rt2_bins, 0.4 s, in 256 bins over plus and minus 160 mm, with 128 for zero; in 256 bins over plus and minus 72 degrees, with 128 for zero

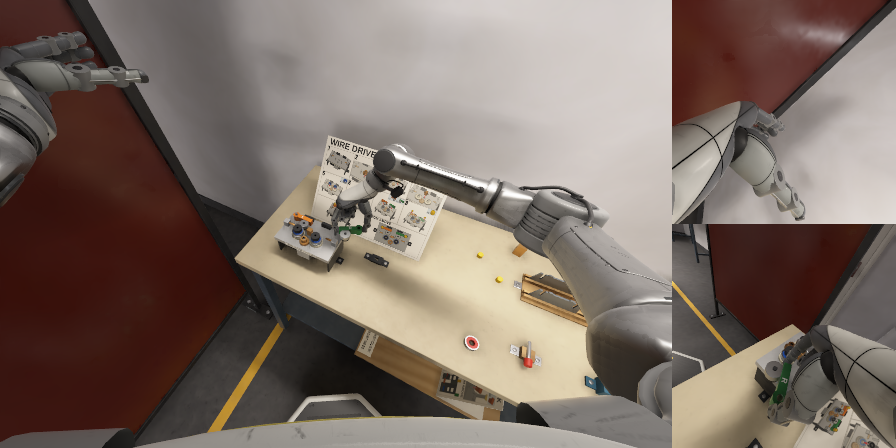R 598 -71 166, -27 1 -96, 11 99 -2, 42, tips 12 12 134, 17 90 135, 7 49 67, -11 47 60. L 552 291 635, 83 -55 -10, -56 -82 -7, 104, tips 9 10 133, 25 -112 135, 6 -113 135, -11 -113 131. Base. Camera 131 -3 781, 62 -3 -78, -5 -100 0

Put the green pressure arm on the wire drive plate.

0 157 166 123 128 128 98 191 127 128 128 128 128 128 128 128 128 128 128 128 128 128 128 128 128 128 0 128 128 128 128 128 128 128 128 128 128 128 128 128 128 128
